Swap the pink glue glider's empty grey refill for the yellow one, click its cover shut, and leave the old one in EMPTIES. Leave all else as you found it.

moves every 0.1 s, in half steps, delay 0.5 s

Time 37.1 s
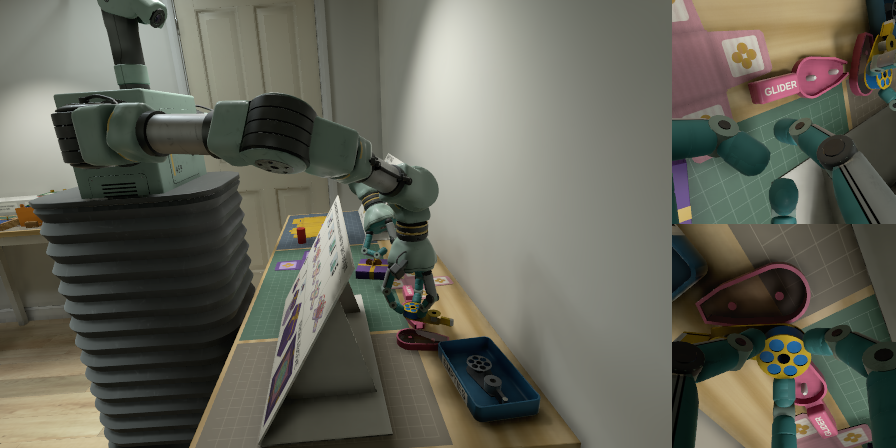C516 R528596413500600500454500589033t500477647i521512646m477513646e475506377 L526590459524577441528436429009t500500647i516490608m484490608e472517546

R505510552500530500500
R502518542t500510496i491493496m509492496
R501520524t500508497i493494497m507493497
R497514510
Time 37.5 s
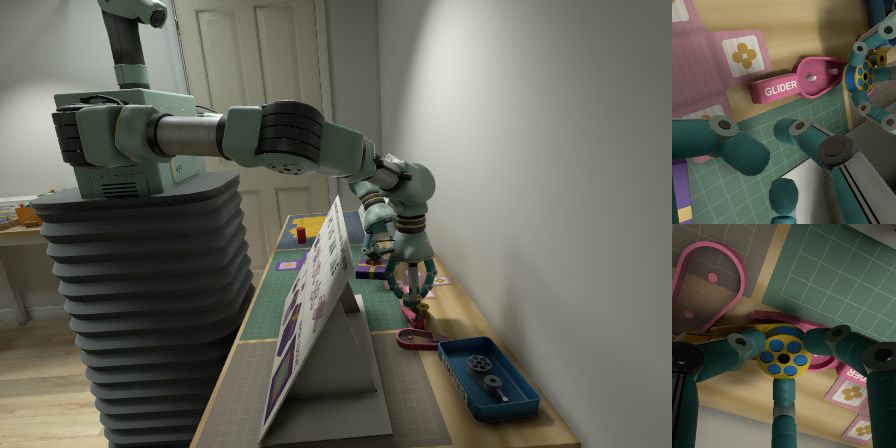C516 R529596424500600500517500599033t500477647i521512646m477513646e477508385 L526590459524577441528436429009t500500647i516490608m484490608e472517546

R498504504500500498500
R496498500
hold
hold
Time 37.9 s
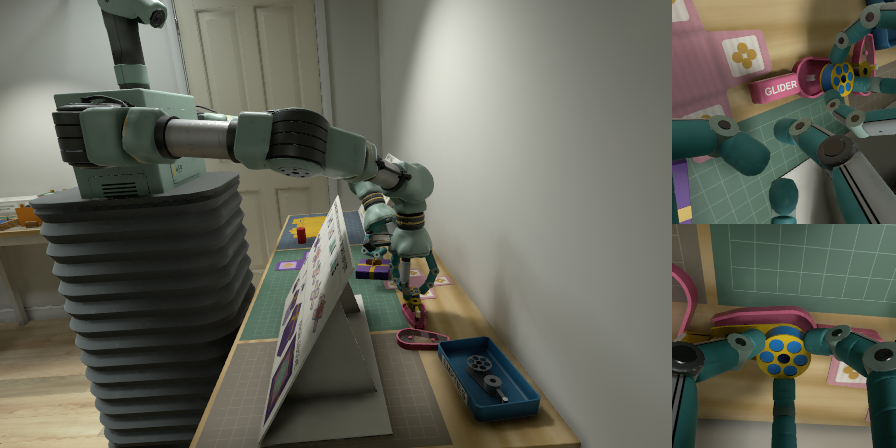C516 R530598432500600500542500591033t500477647i521512646m477513646e478510393 L526590459524577441528436429009t500500647i516490608m484490608e472517546

R502500496498500498500
R506504496496498498500
R504512496
R500516498
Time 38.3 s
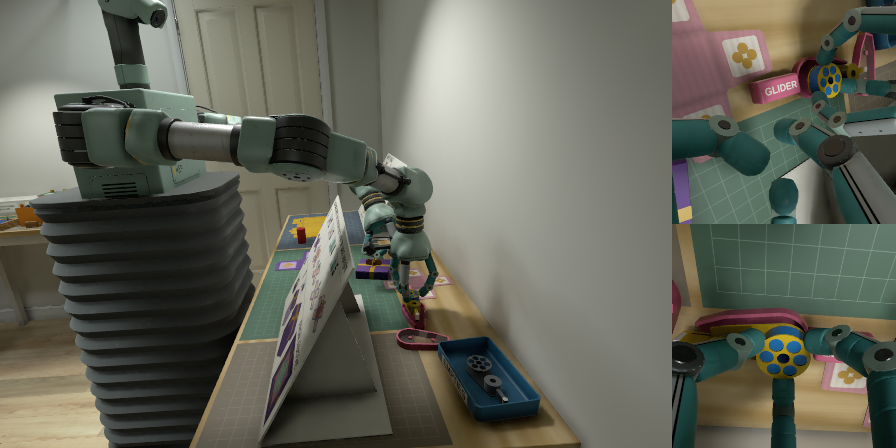C516 R531600434500600500542500591033t500476647i521512646m477513646e479512394 L526590459524577441528436429009t500500647i516490608m484490608e472517546

R498518498498500500500
R496518498
R496516500
R496516500
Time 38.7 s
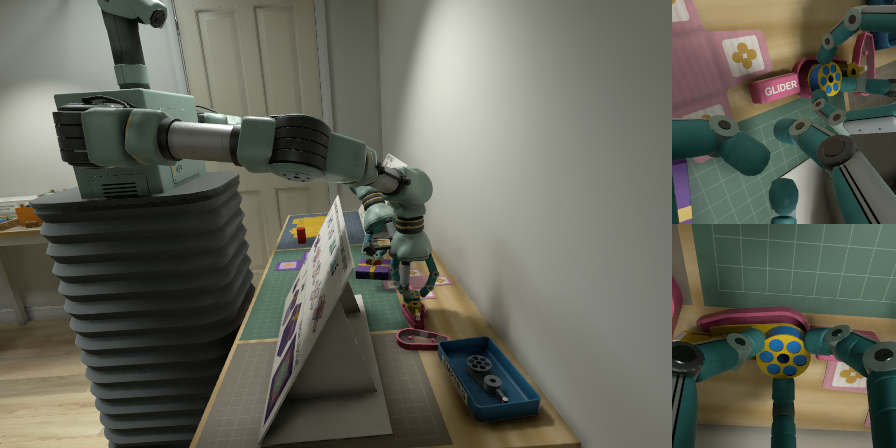C516 R531600433501600499542500591033t500476647i521512646m477513646e479512394 L526590459524577441528436429009t500500647i516490608m484490608e472517546

hold
hold
Rt500510496i493494497
Rt500511496i492493496m509492496
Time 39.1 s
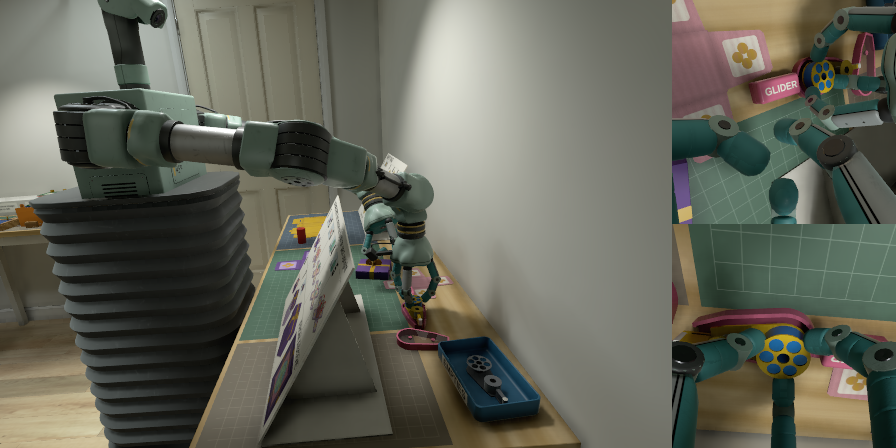C516 R532604433501600498542502591033t500476647i521512646m477513646e479515396 L526590459524577441528436429009t500500647i516490608m484490608e472517546

Rt500512495i491492495m510491495
Ri490491495m511491495
R496502500t500506498i495496498m506495498
R494504500t500501500i500500501m500500501
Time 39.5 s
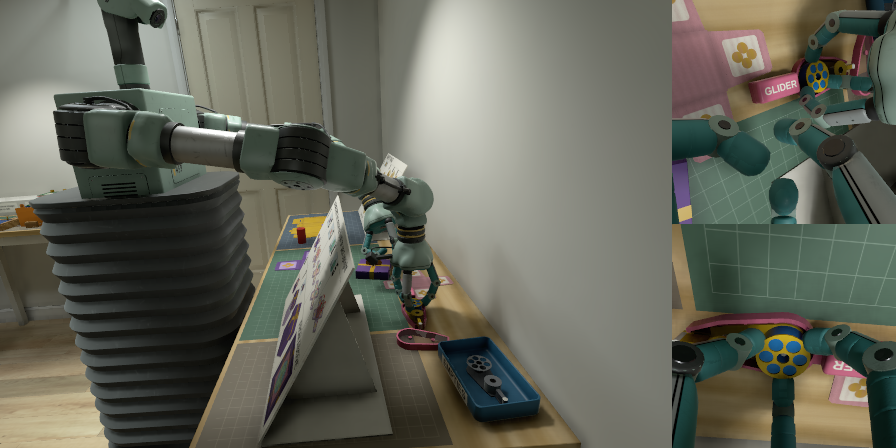C516 R532605433501600498542502591033t500476647i521512646m477513646e478516397 L526590459524577441528436429009t500500647i516490608m484490608e472517546

Rt500499500i501501500m498501500
R494504498t500498499i503502500m497502500
R494496498t500497499i504503500m496502500
R496478498t500491500i509505501m492505501
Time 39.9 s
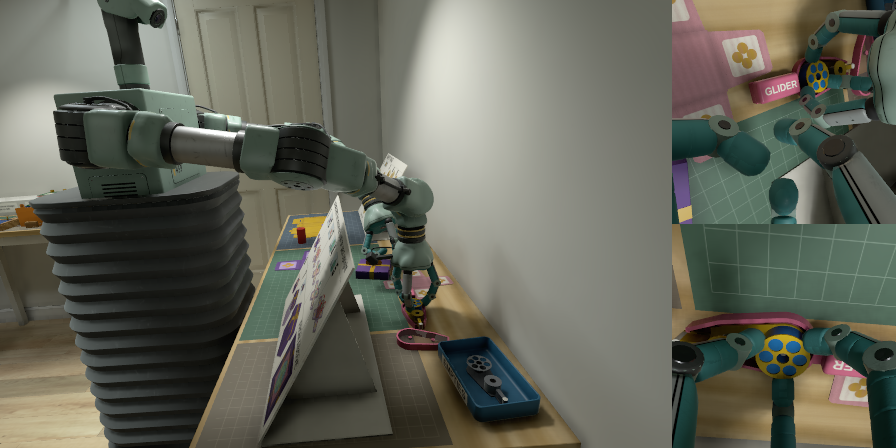C516 R532605433501600498542501591033t500476647i521511645m477512646e478516397 L526590459524577441528436429009t500500647i516490608m484490608e472518546

R495462490500496500500t500483500i518511502m483510501
R493452476500488500500t500478500i522513501m480513500e501464476
R490460465500468500500t500483500i516510501m486509500e500466470
R490474467500438502500i508505500
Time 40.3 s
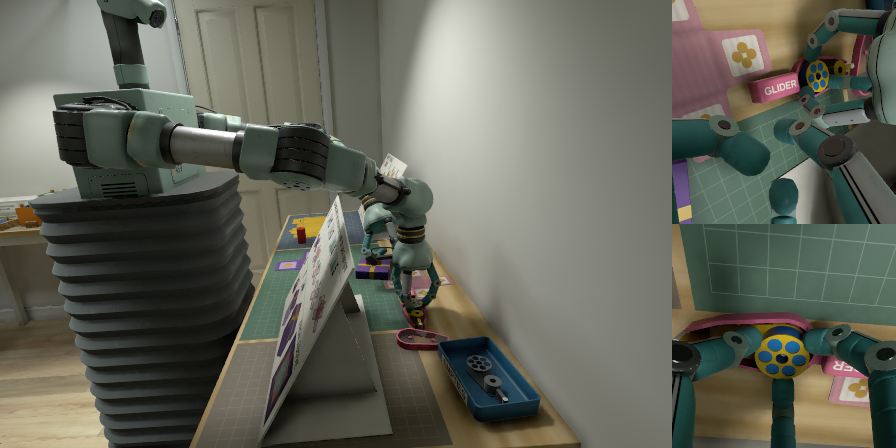C516 R532606433501600498542501591036t500473647i522512645m476513646e478516397 L526590459524577441528436429009t500500647i516490608m484490608e472518546

R491486478500414502500m498501500
R495492484500398502500
R495496486498394502500
R495496486498390502500
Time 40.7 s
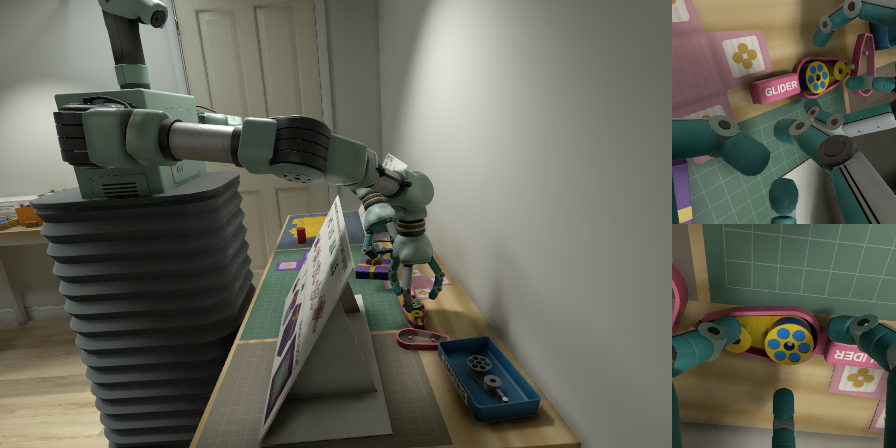C516 R532600431501600498538502592077t500454647i540523647m459524647e479513394 L526590459524577441529436429009t500500647i516490608m484490608e472517546

R495496486498390502500
R495496484500390502500
R495496484500392502500
R493496482500392502500
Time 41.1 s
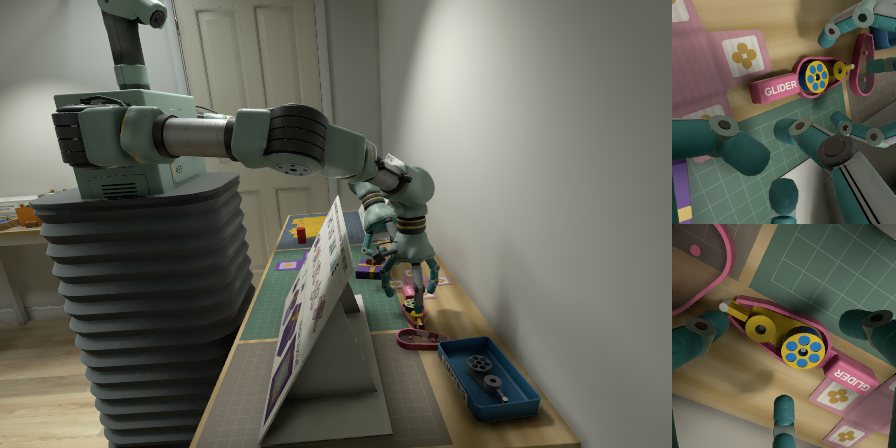C516 R531598427501600498491502600088t500448647i545526647m455526647e478509390 L526590459524577441528436429009t500500647i516490608m484490608e472518546

R493496482500390502500
R493498482500390502500
R493498480500390502500
R493498480500390502500
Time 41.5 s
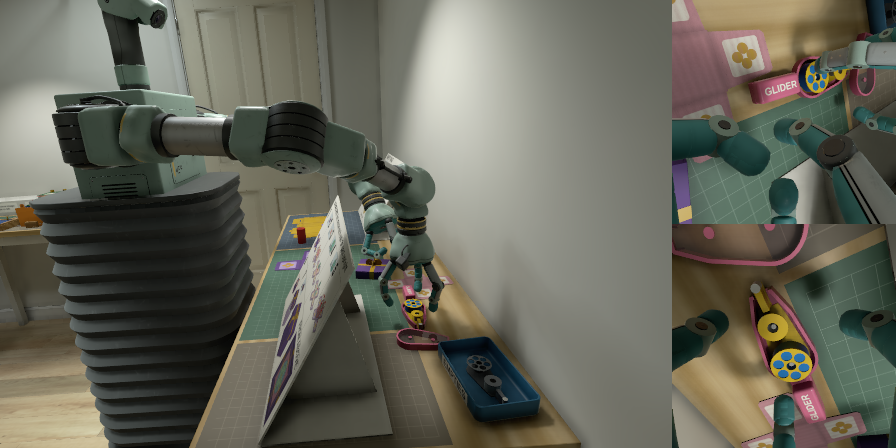C516 R530598424501600498434502575088t500448647i545526647m455526647e478508388 L526590459524577441528436429009t500500647i516490608m484490608e472518546

R495496480500390500500
R495496480500390500500
R495496480500390500500
R493496480500392502500
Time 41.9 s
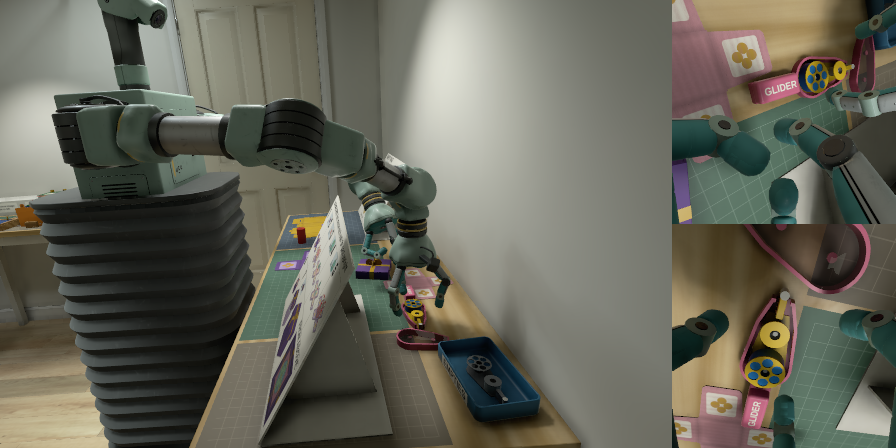C516 R530598421501600499402501521088t500448647i545526647m455526647e477507386 L526590459524577441528436429009t500500647i516490608m484490608e472518546

R493496482500392502500
R493498484500390500500
R493498484500390500500
R495498484500390500500
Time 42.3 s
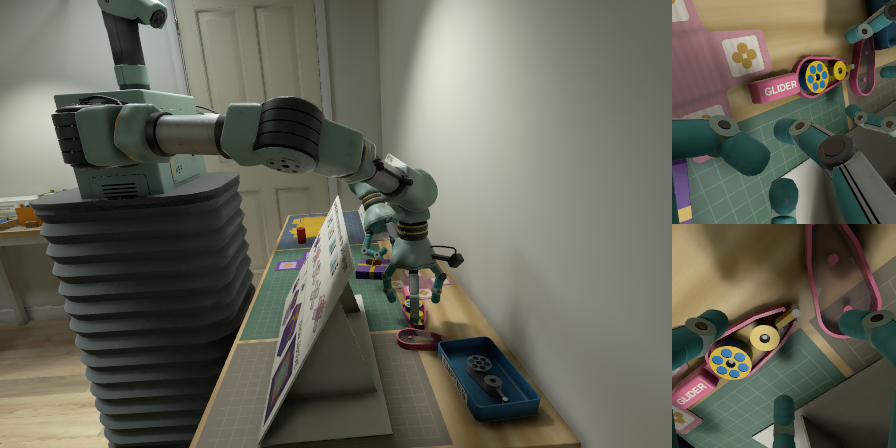C516 R529598418501600499409500459088t500448647i545526647m455526647e477506383 L526590459524577441528436429009t500500647i516490608m484490608e472518546

R495496484500390500500
R495498486500390500500
R495498488500390500500
R495498488500392500500
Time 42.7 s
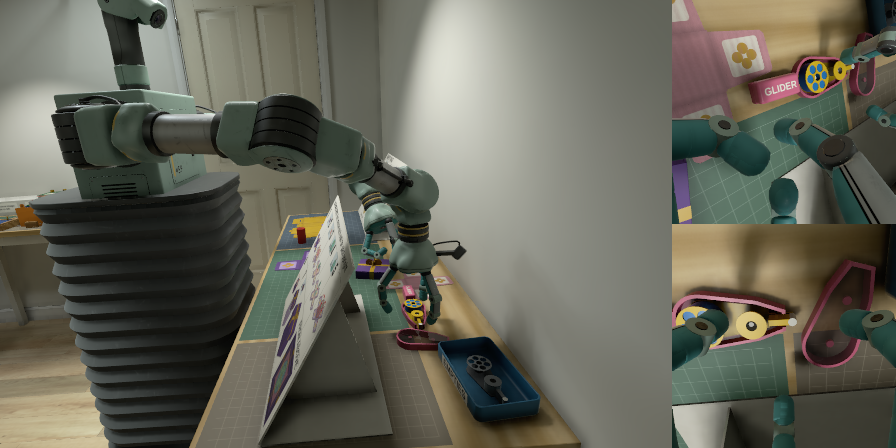C516 R529598415500600500451500413088t500448647i545526647m455526647e476506381 L526590459524577441528436429009t500500647i516490608m484490608e472518546

R495496484500400500500
R493498478500416500500
R491502474500440500500
R491510474500466500500
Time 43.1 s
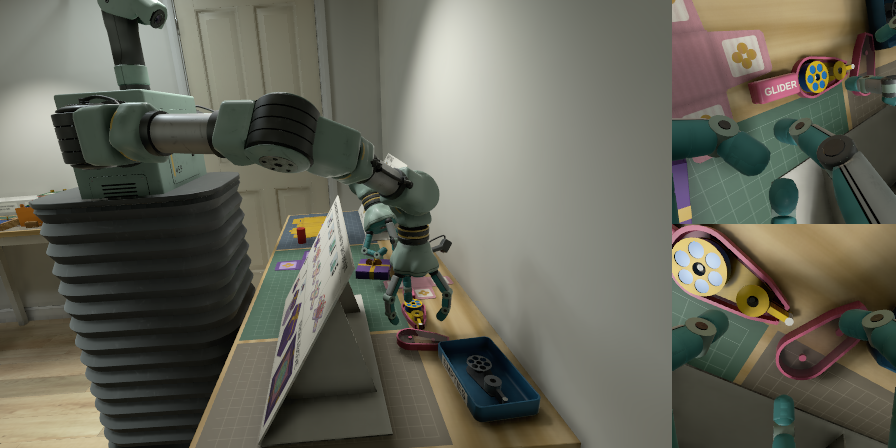C516 R528598412500600500513500401088t500448647i545526647m455526647e475505378 L526590459524577441528436429009t500500647i516490608m484490608e472518546

R493512478
hold
hold
hold
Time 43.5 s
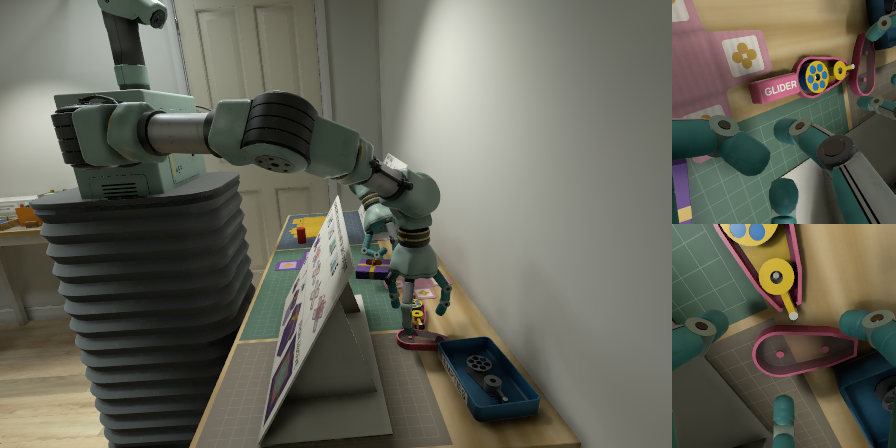C516 R528598409500600500563500423088t500448647i545526647m455526647e475505376 L526590459524577441528436429009t500500647i516490608m484490608e472518546

hold
R498506500498498500500t500505500i496498500m504497500
R500518498
R500528498t500505500i496498500m504498500
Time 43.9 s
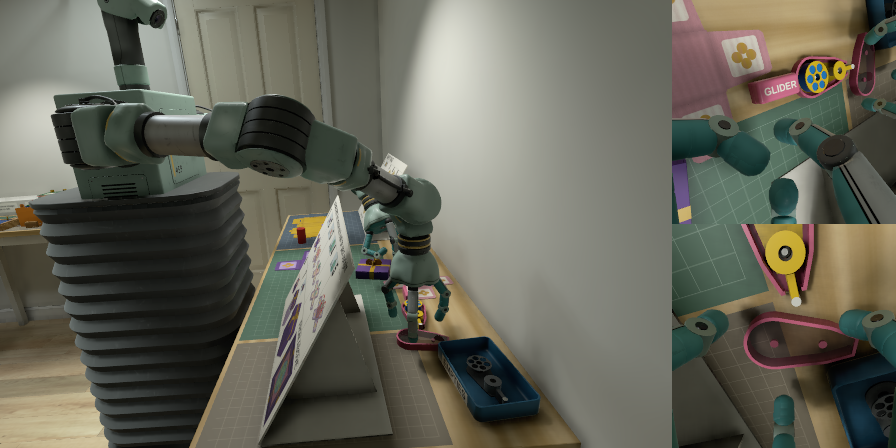C516 R527600405500600500571500429088t500448647i545526647m455526647e474506374 L526590459524577441528436429009t500500647i516490608m484490608e472518546

R500532498500498500500t500505500i496497500m504498500
R500528500t500505500i496497500m504498500
R498526500t500505500i496497500m504498500
Rt500505500i495498500m504498500
R496506502t500505500i495498500m504498500
Rt500506500i495498500m504497500
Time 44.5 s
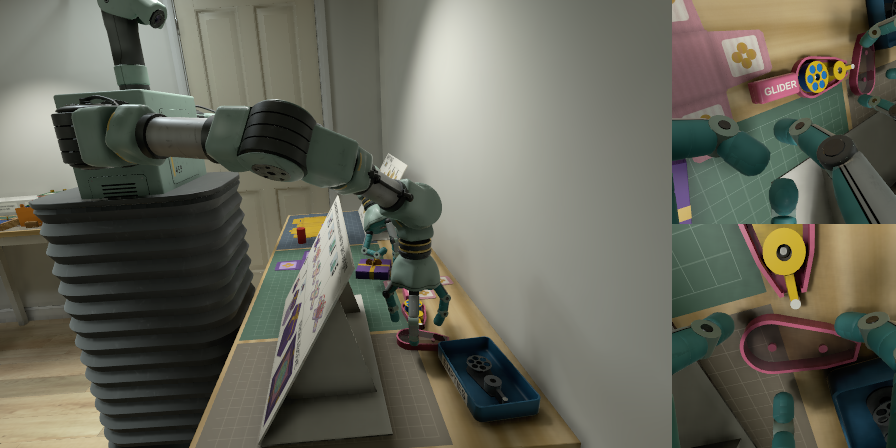C516 R528603405500600500571500430079t500453647i542524647m458524647e474508375 L526590459524577441528436429009t500500647i516490608m484490608e472518546

Rt500506500i495497500m504497500
Rt500506500i495497500m504497500
Rt500500499i495497500m501500500
Ri495497500
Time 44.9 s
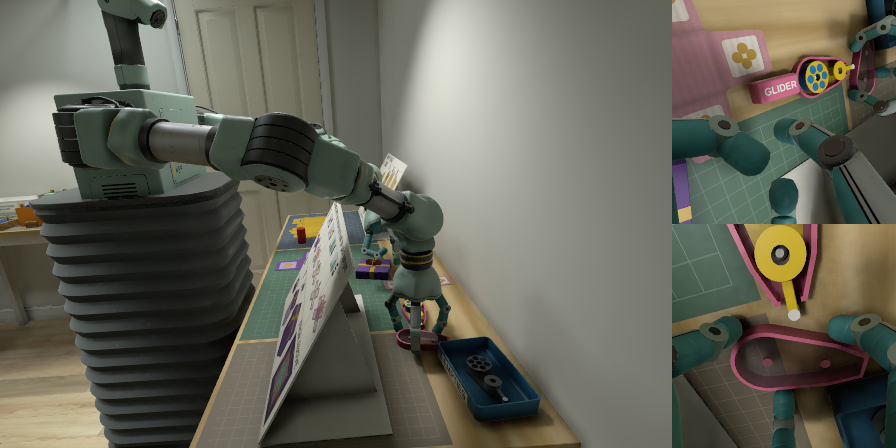C516 R528608405500600500572500430069t500459647i537521647m463522647e474512377 L526590459524577441528436429009t500500647i516490608m484490608e472518546

Rt500504499i497498499m503498499
Rt500509499i493496498m509495498
Rt500513497i488493496m514491496
R496498500t500513496i486493495m516490495
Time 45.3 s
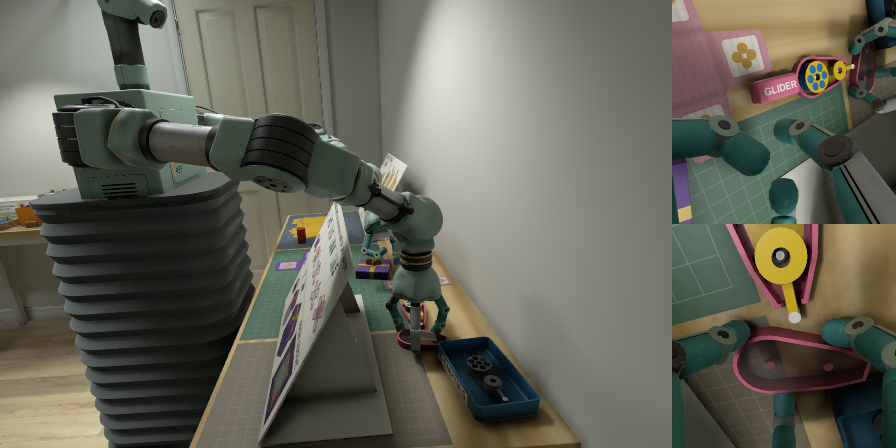C516 R528608405500600500572500430060t500464647i533519647m466520647e474512377 L526590459524577441528436429009t500500647i516490608m484490608e472518546

Ri488494496m516489495
Rt500511497i489496497m515489496
Ri490497497
R498490500
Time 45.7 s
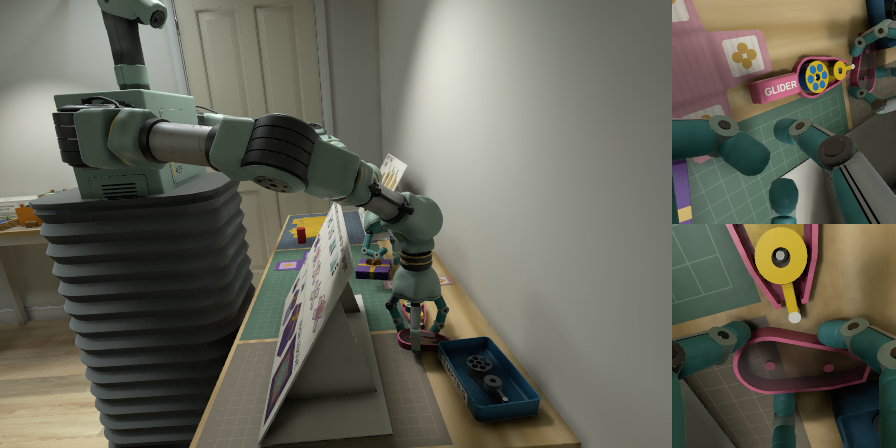C516 R528608405500600500572500430057t500465647i530517647m466520647e474512377 L526590459524577441528436429009t500500647i516490608m484490608e472518546

R498474500
R500456506i489497497m515488495
R501442518
R504444532500516500500
R508458542500542500500
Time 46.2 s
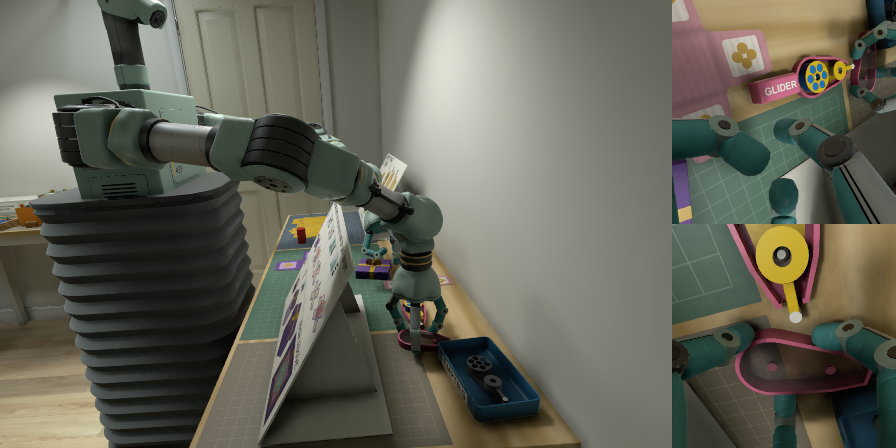C516 R528608405500600500572500430053t500467646i528515646m466521647e474512377 L526590459524577441528436429009t500500647i516490608m484490608e472518546

R512476549500570502500i490498497m515488495
R513488551500590502500
R513494555500600502500
R515496559498604502500
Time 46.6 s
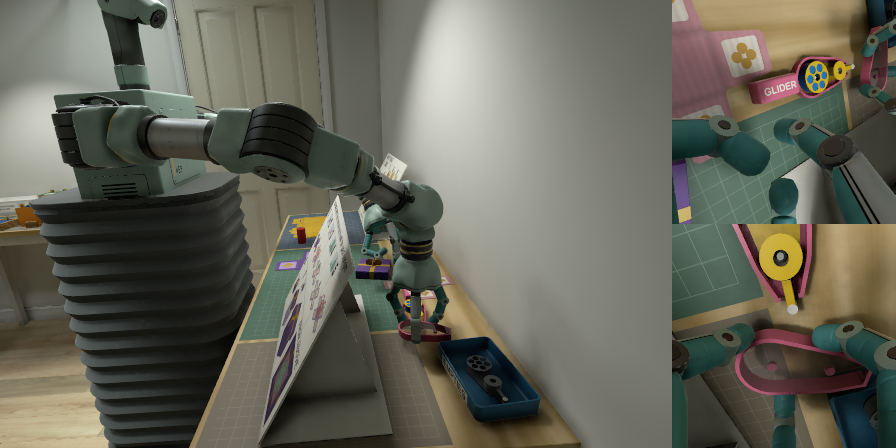C516 R529602406500600500572500430053t500468646i527516646m465520647e474509376 L526590459524577441528436429009t500500647i516490608m484490608e472518546

R513496559498604502500
R513498555498604502500e510516571
R512500549498590500500
R512502547498570500500
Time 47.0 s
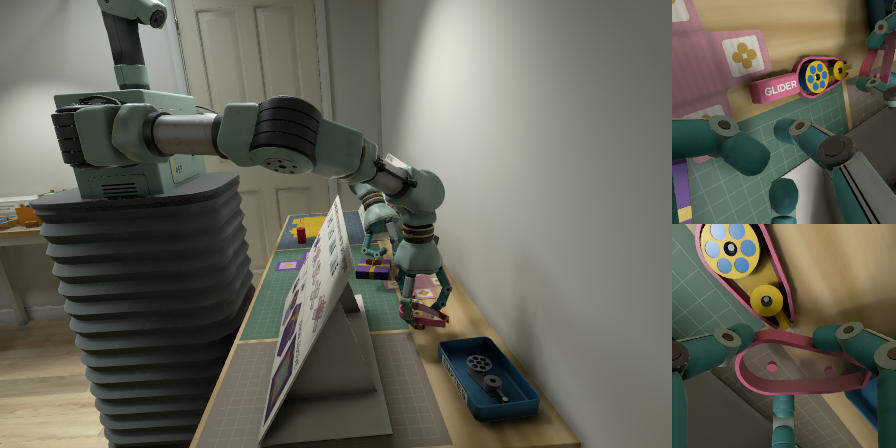C516 R531598414499600500539500408053t500468646i527516645m465520647e476506381 L526590459524577441528436429009t500500647i516490608m484490608e472518546

R508508542498544500500t499510497i492498498m516488495
R504518530500524500500
R501520518
hold
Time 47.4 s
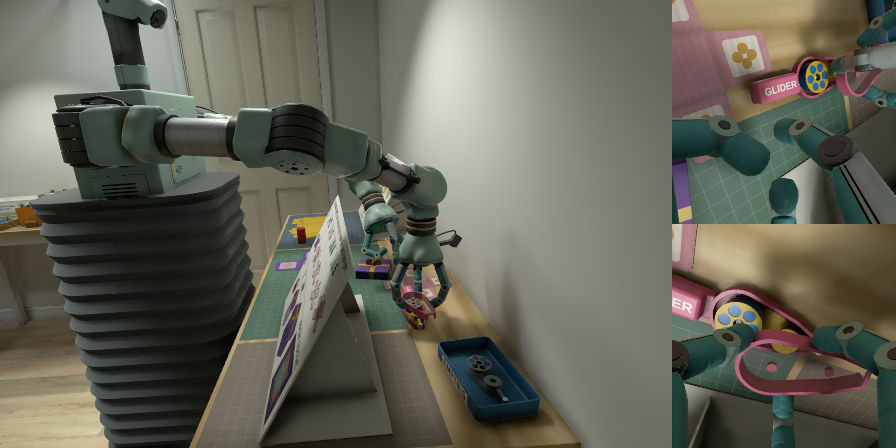C516 R534598424497600500480499402053t500468646i526517645m465520647e478509391 L526590459524577441528436429009t500500647i516490608m484490608e472518546

hold
hold
hold
hold
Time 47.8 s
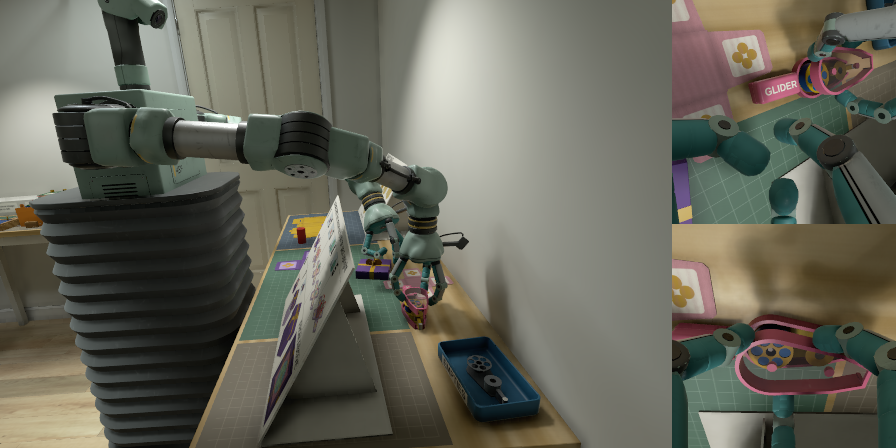C516 R536600430497600500455498411053t500468646i526517646m465520647e479511400 L526590459524577441528436429009t500500647i516490608m484490608e472518546

hold
R496498496
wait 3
R494496500t499510497i492499498
hold
